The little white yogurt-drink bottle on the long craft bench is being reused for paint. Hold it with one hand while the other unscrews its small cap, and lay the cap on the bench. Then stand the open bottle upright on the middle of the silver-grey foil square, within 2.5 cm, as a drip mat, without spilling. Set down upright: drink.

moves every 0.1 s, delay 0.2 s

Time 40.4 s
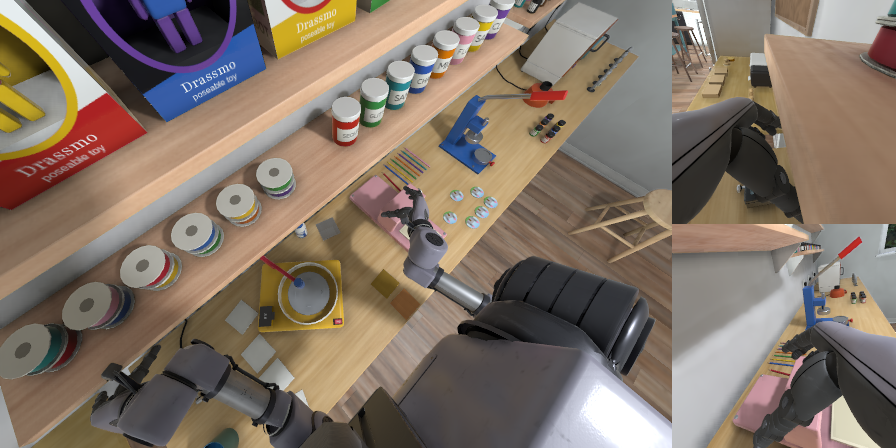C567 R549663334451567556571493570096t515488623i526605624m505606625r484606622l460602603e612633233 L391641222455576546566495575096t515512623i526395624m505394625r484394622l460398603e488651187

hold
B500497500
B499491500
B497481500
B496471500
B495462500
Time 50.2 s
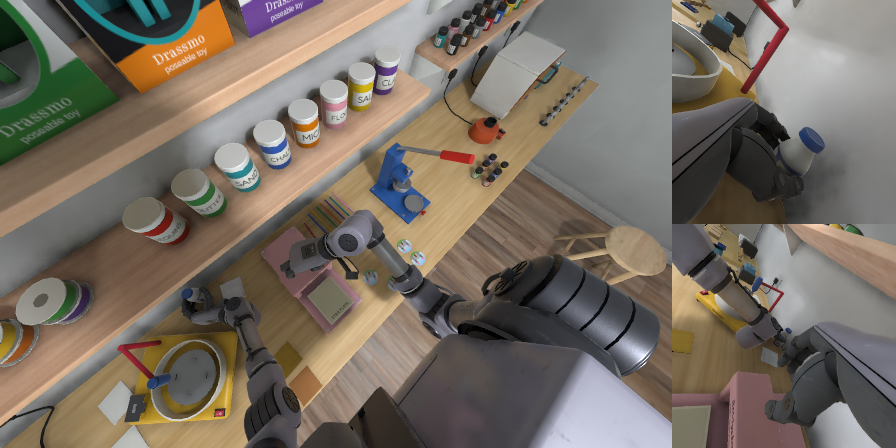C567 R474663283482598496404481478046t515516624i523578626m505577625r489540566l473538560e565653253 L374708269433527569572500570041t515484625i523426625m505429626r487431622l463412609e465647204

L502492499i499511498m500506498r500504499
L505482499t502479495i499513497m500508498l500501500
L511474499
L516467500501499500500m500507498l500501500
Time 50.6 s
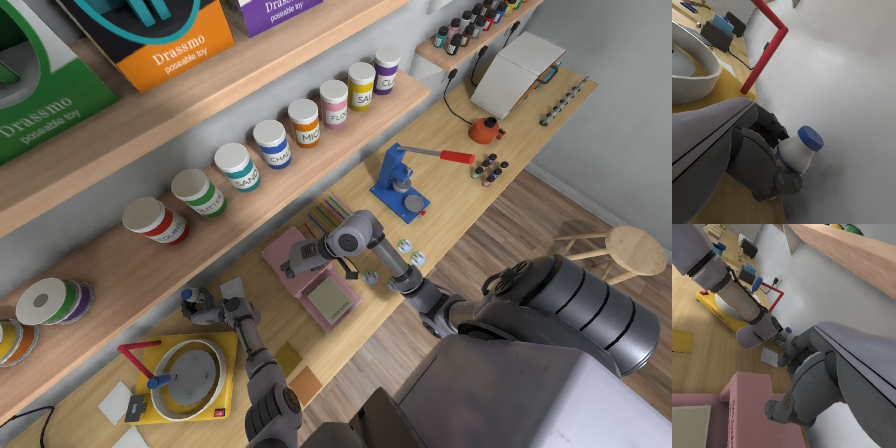C567 R474663283482598496404481478046t515516624i523578626m505577625r489540566l473538560e565653253 L374707269433528569572500570037t515480624i523428625m505428625r487431622l463413609e467648203

R500500500 L517462499l500501500
L514458496
L509459494
L506463493500501501500
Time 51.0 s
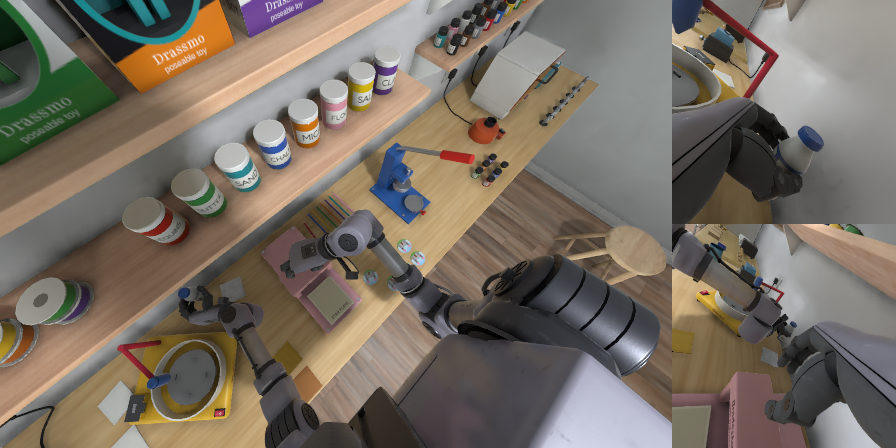C567 R474663283482598496404481478046t515516624i523578626m505577625r489540566l473538560e564653253 L380694269432528568571499570037t515481624i523428625m505429625r487432622l464414609e477651195

L504472494
L503479495
L501489498
L500496500
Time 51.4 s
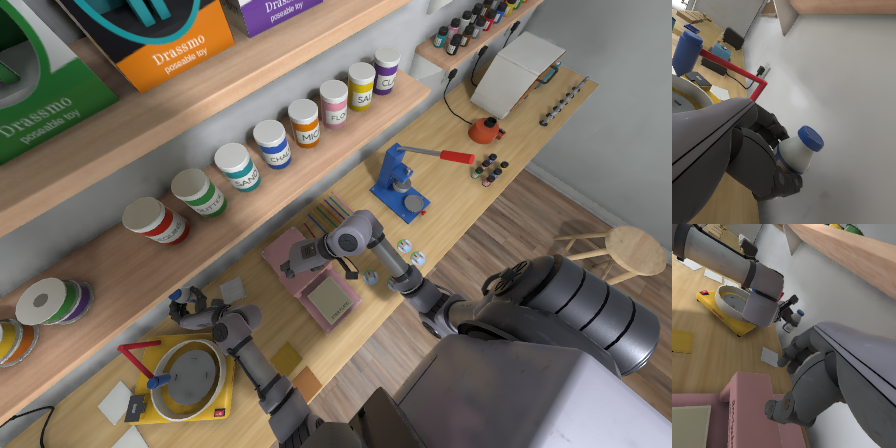C567 R474663283482598496404481478046t515516624i523578626m505577625r489540566l473538560e564653253 L383679266433528569571500570037t515481624i523428625m505429625r487432622l464415609e484652189

hold
hold
hold
hold
B497501500
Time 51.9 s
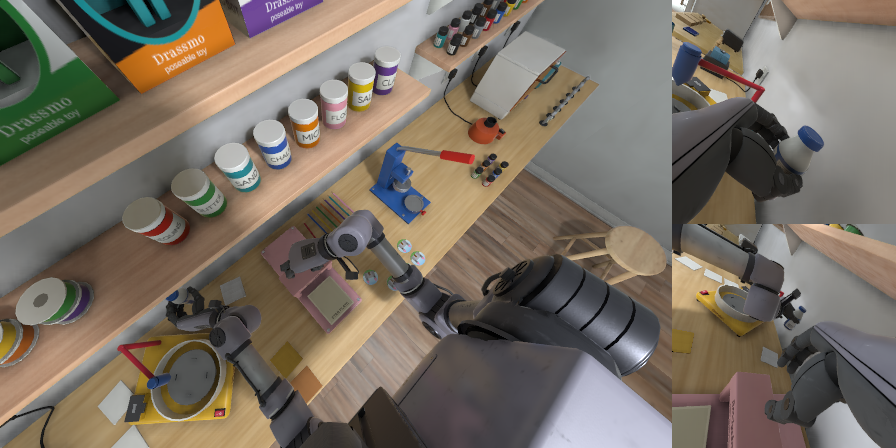C567 R474663283482598496404481478046t515516624i523578626m505577625r489540566l473538560e564653253 L383677265433527569572500570037t515481624i523428625m505429625r487432622l464415609e485652188

B488503500
B475505500
B461506500
B450508500
B442510500
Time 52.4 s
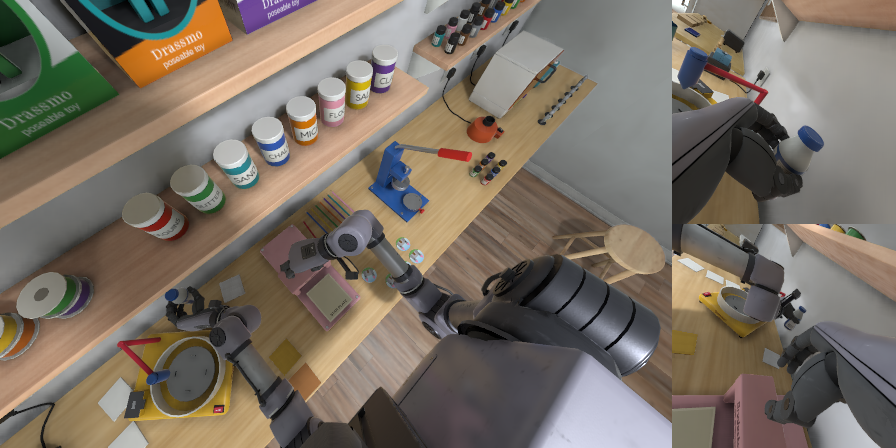C567 R477663281482598496404481477046t515516624i523578626m505577625r489540566l473538560e568653251 L386677263432527568571500570037t515481624i523428625m505429625r487432622l464415609e489652186

B437511501
B435511501
B437511500
B442510500
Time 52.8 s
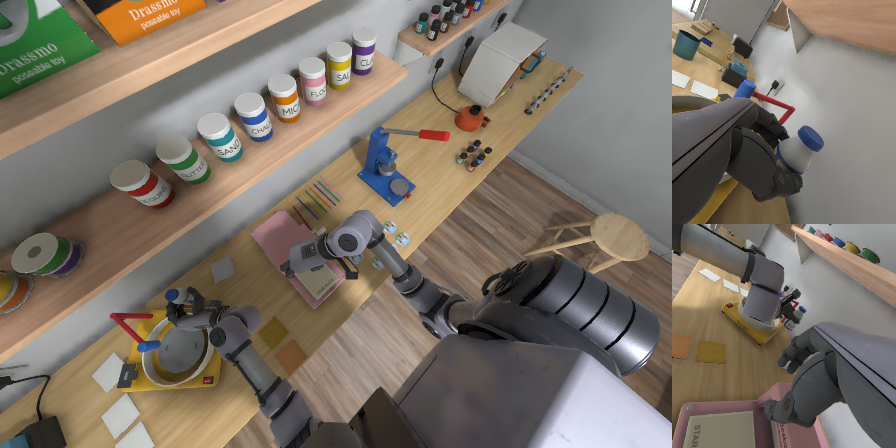C567 R479666283482598496404481478046t515516624i523578626m505577625r489540566l473538560e569655253 L388679266433527569572500570037t515481624i523428625m505429625r487432622l464415609e490655188

B450508500
B460507500
B473505500
B487502500
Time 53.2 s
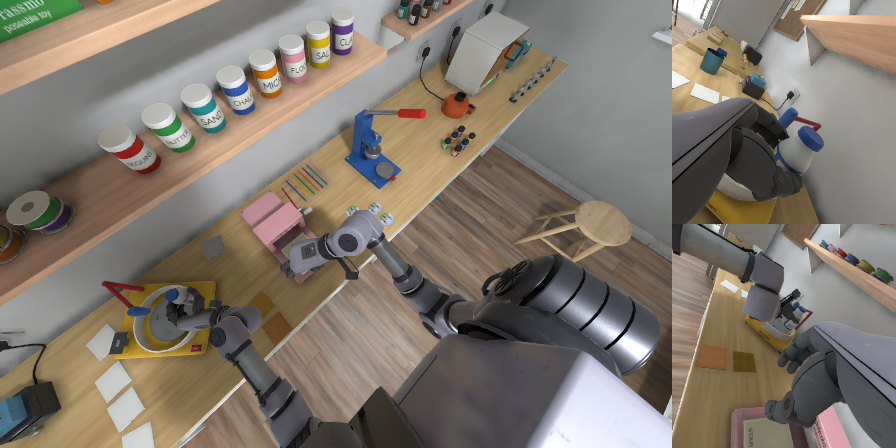C568 R480661279482598496404481478046t515516624i523578626m505577625r489540566l473538560e571650248 L389674262433527569572500570037t515481624i523428625m505429625r487432622l464415609e491649183

hold
hold
hold
L500500499
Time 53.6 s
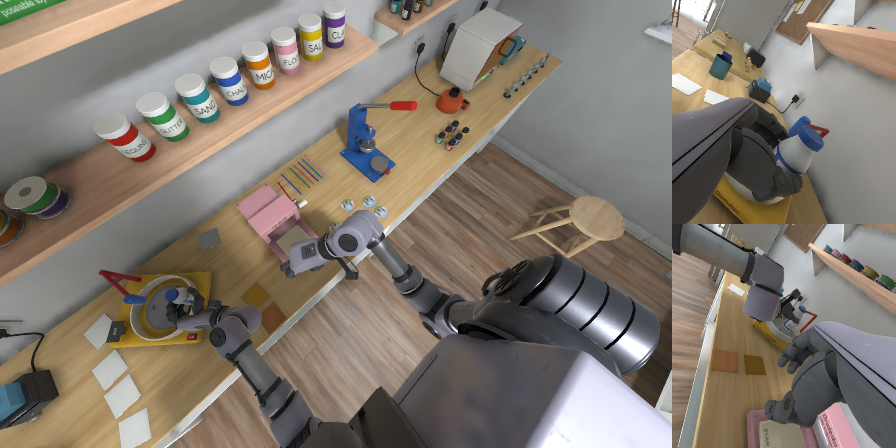C567 R480660284482598496404481478046t515516624i523578626m505577625r489540566l473538560e570649253 L389673266433527569572500570037t515481624i523428625m505429625r487432622l464415609e490649188

hold
hold
R496502502 L507505496500502501500
R491503504 L515512491501504503500
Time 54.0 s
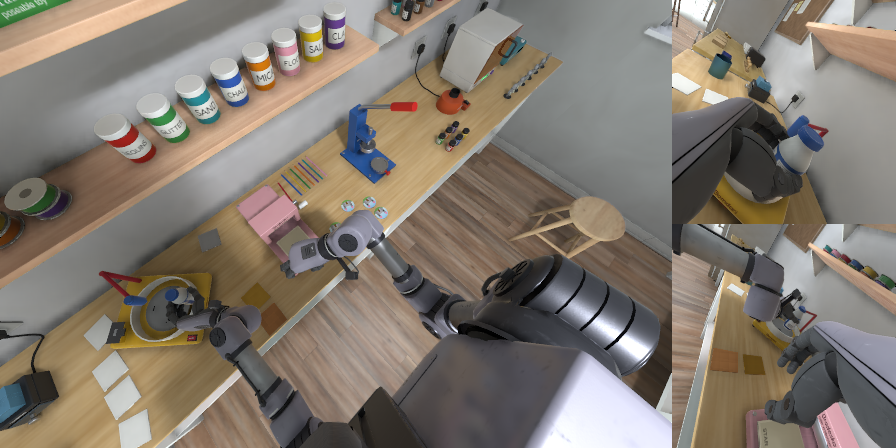C567 R480660283482598496404481478046t515516624i523578626m505577625r489540566l473538560e570649253 L389673266433527569572500570037t515481624i523428625m505429625r487432622l464415609e491649188

R488504506 L522520486501506504500
R487505507 L525526483501508504500
R486505507 L524534482500510504500
R485506508 L521539482499512505500
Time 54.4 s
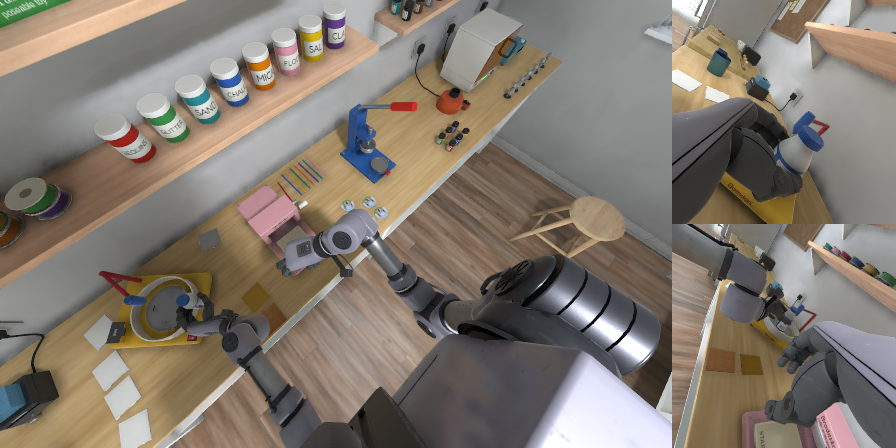C567 R476661285482598496404481478046t515516624i523578626m505577625r489540566l473538560e567650253 L396679262437524574576502565037t515481624i523428625m505429625r487432622l464415609e496648184

R483506509500500501500 L516534489499514506500
R482506509 L511523500500515506500
R480506510 L509512510500517505500
R479507510 L509504517499519504500
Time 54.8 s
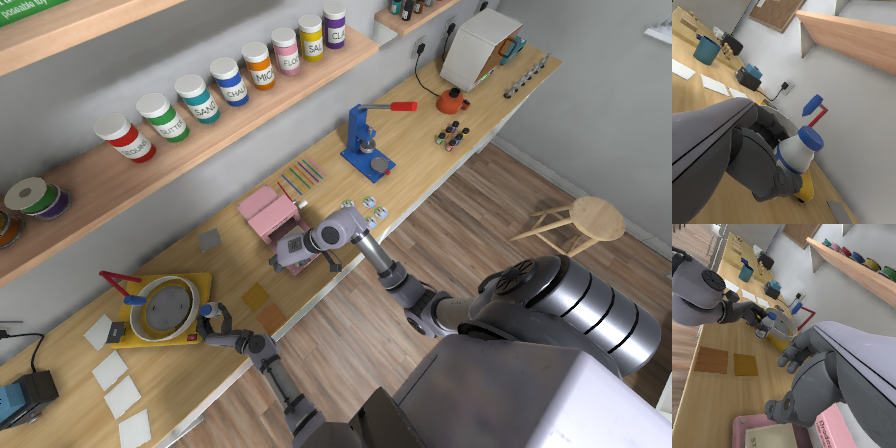C567 R470664289481598496404481478046t515516624i523578626m505577625r489540566l473538560e561650255 L404693257450520584586509550037t515481624i523428625m505429625r487432622l464415609e500648179

R479507510 L508499521498519501500
R480507510 L509498523496519500500
R480507510 L512498525495519500500
R481506509 L515497526495518501500
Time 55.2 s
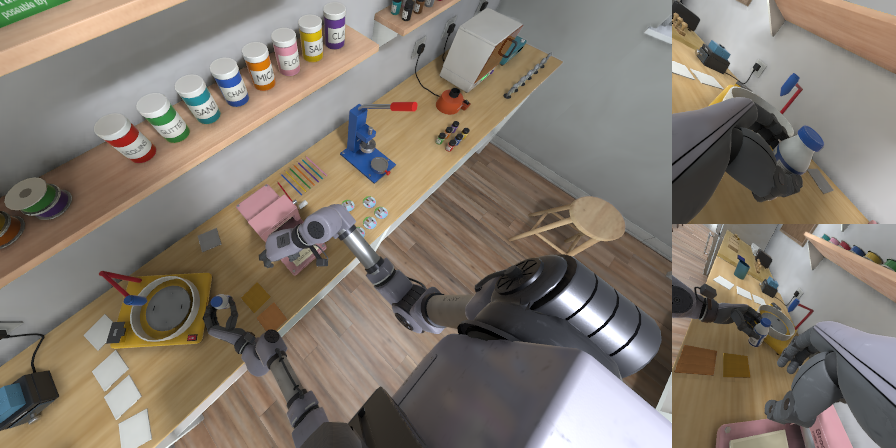C567 R461667293481598496404481478046t515516624i523578626m505577625r489540566l473538560e553649258 L409695264473521594596513525037t515481624i523428625m505429625r487432622l464415609e499648181

R482506508 L520497527495519501500
R483505507 L524497528496519501500
R484505506 L527497528496519501500
R486504507 L528496529496519502500
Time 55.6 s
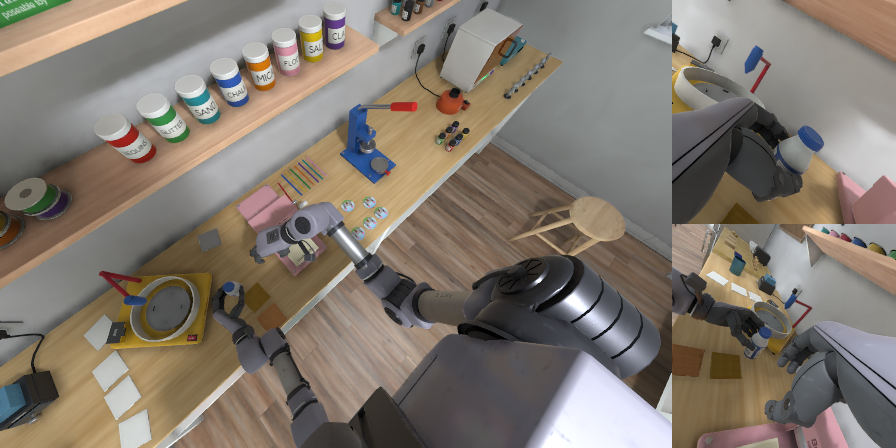C567 R452670297481598496404481478046t515516624i523578626m505577625r489540566l473538560e545647262 L419695277502529596599514494037t515481624i523428625m505429625r487432622l464415609e496648185

R488504506 L528495528496520502500
R489503505 L526493528497519502500
R490503504 L522491525497516501500
R491503504 L519491521498514501500
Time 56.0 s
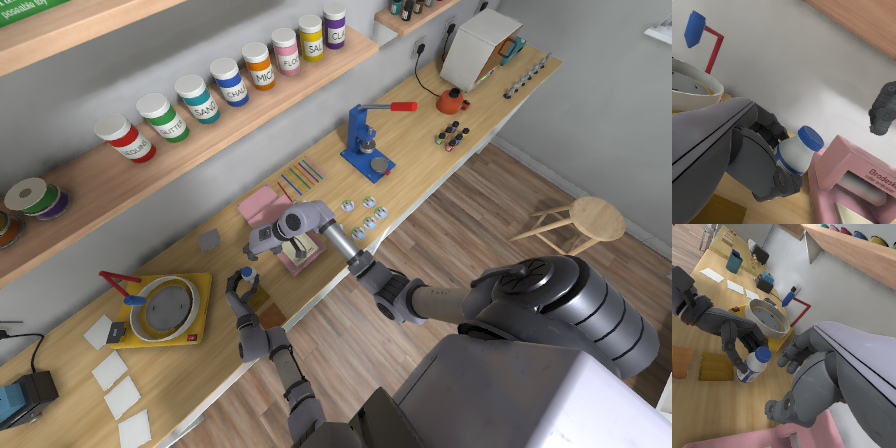C567 R447671299481598496404481478046t515516624i523578626m505577625r489540566l473538560e542646264 L430694287523535591594515470037t515481624i523428625m505429625r487432622l464415609e494648187

R492502503 L515493516498511501500
R494502502 L511495511498508500500
R497501501 L506496506499505500500
hold
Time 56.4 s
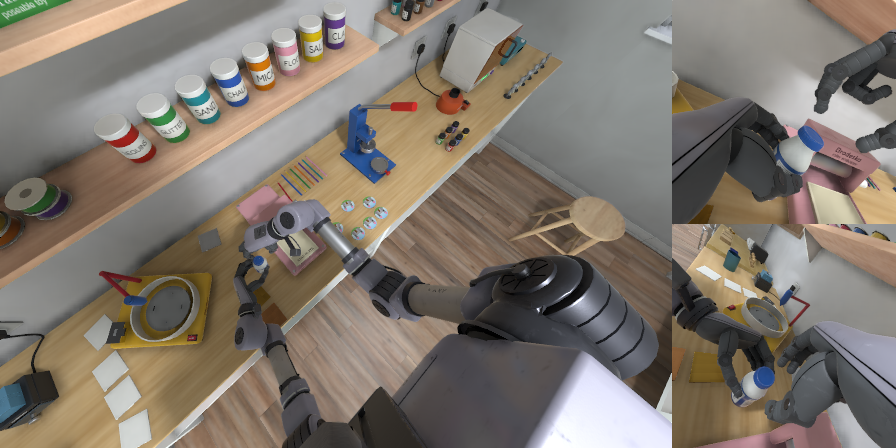C567 R444672300481598496404481478046t515516624i523578626m505577625r489540566l473538560e539645265 L437691295538539584588515454037t515481624i523428625m505429625r487432622l464415609e490649189

hold
R500500500 L500500500
R500501499t500502500i500498500m500498500
R499505496500503499500t500504500 L500500501500500502500
R499509492499506499500t500508499i500496499m500496499r500500498l500500498 L500501501499500503500
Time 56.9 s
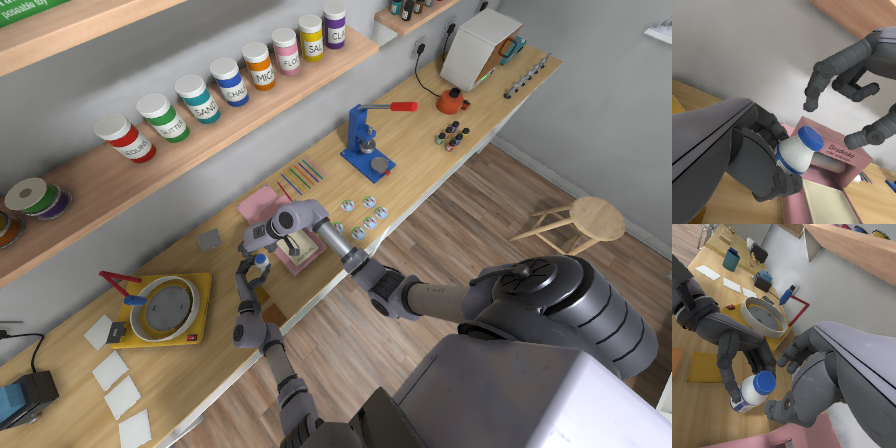C567 R443672301481598496404480478046t515516624i523578626m505577625r489540566l473538560e538644266 L439691296540539583586514451037t515481624i523428625m505429625r487432622l464415609e489649189

R499512491499507499500t500501500i500499500m500499500r500500499l500500499
R499513494499507500500t500498500r500500501l500500501
R497511497499506500500m500501501r500500501l500500501
R498510499499505500500
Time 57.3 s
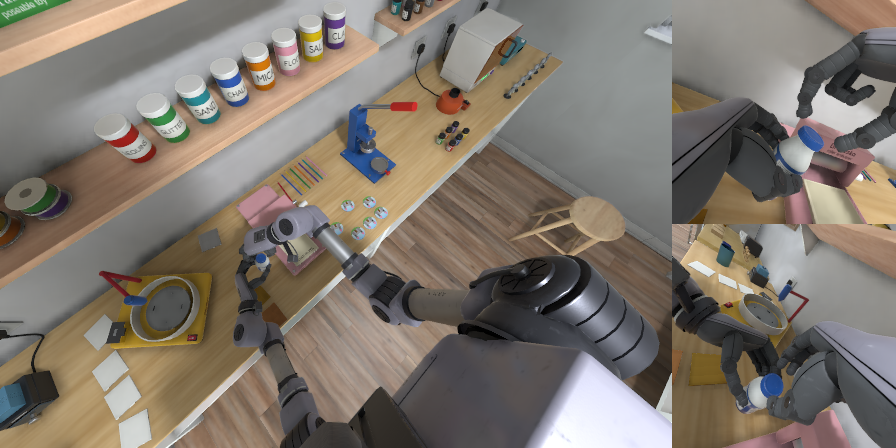C567 R443676298482598496403481484037t515522624i523574625m505574625r489540565l473538558e539645261 L439691296539541583586516451037t515481624i523428625m505429625r487432622l464415609e489649190

hold
R500502500
hold
hold
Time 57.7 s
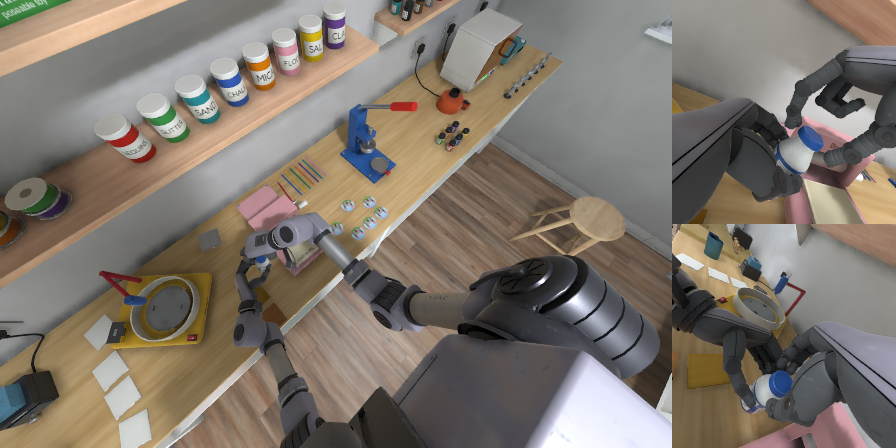C567 R442679297481598496402481492042t515518624i523575626m505575626r489540566l473538560e539646259 L439691296539541583586516451037t515481624i523428625m505429625r487432622l464415609e489648190

Rt500503501i500496500m500496500 Lt503469491i499517496m500509498r500505499l500502500
R500500501t500505501i499494500m500494500 Lt504464489i499519495m500510497
Rt500505500 Lt504463488i498520495m500511497r500506498
Rt500506500i499494500m500494500 Li498520494l500502500
Rt500506500i499494500m500494500
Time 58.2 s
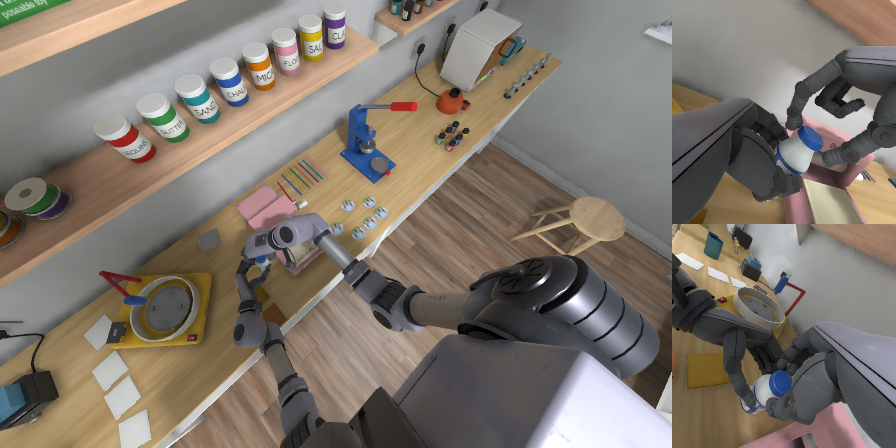C567 R442680297481598496402481492034t515521625i523571626m505571626r489540566l473538560e539646259 L439691296539541583586516451036t515480624i523428625m505429625r487432622l464416610e489648190

Rt500505500i499494500m500494500
Rt501507498i500496499m500496498
Rt502522493i499490496m500491495r500500497l500500498 Lt504463487r500504499l500501500
Rt504534486i499484494m500485492
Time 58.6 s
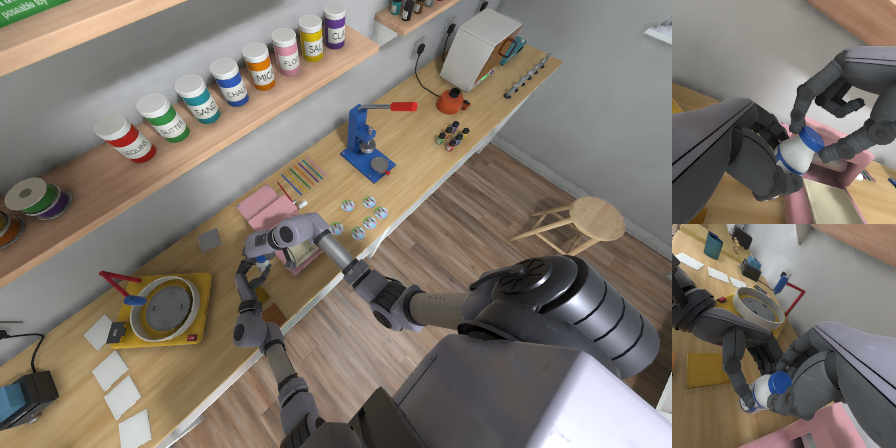C567 R442679297481598496402481491028t515524625i522567626m505567626r489540566l473538560e539646259 L439691296539541582586516451036t515481625i523429625m505430625r487433621l465418610e489648190

Rt504536485i499482493m500483492r500500497l500500497
Ri498481494m500482493r500500497
Rr500500497l500500498 Ll500501500
R500500500500498500500r500500497l500500498 L500500500500501500500
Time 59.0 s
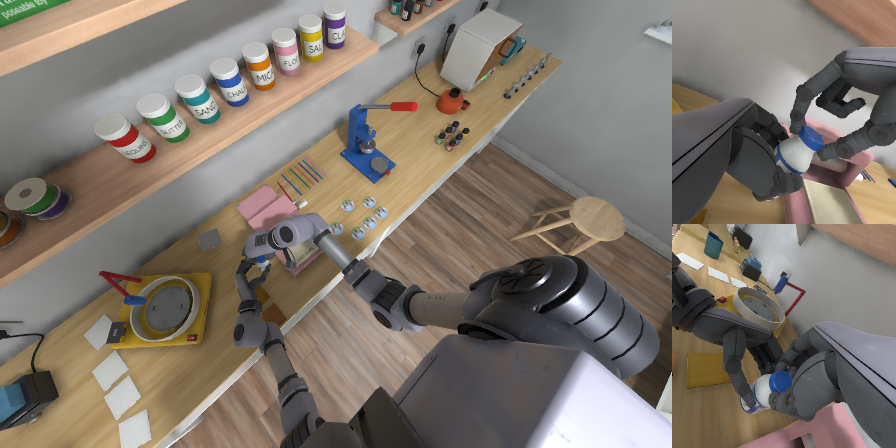C567 R442680297481598496402481491024t515527624i522567625m505567625r489540563l473538557e539646259 L439691296539541583586516451036t516480625i523429625m505429625r487433621l465419610e489648190

R500500500501496500500m500481492r500501497l500500498 L500500500499502500500
R499500500501494500500 L499500500499503500500
R499500500501493500500i498480493r500501497l500501498 L499500500499504500500
R500500500502492500500 L499500500499504500500
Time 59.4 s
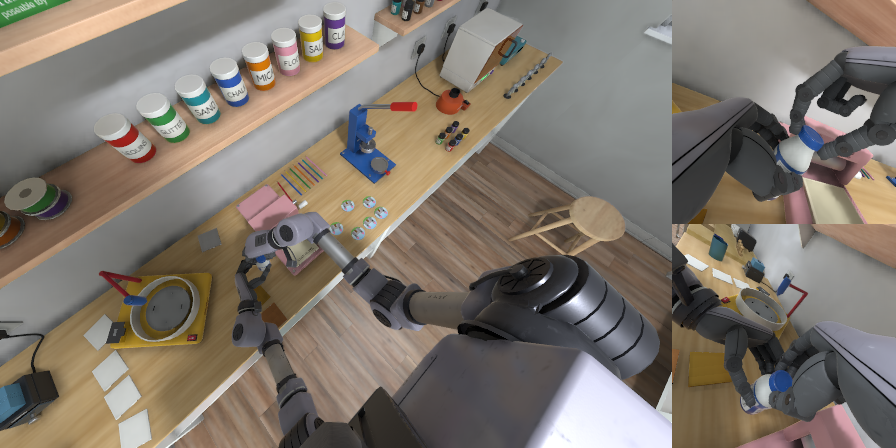C567 R442680297482598496403481486024t515527624i522567626m505567625r488541559l473538554e539645260 L439691296541541581585516449036t516480625i523429625m505429625r487433621l465420610e488649190

R500499500502491501500 L499499500499505500500
R500500500502490501500r500501499l500501498 L499500500499505500500
R500500500502490500500 L499500501500505500500
R500500500502490500500 L500500501499505500500
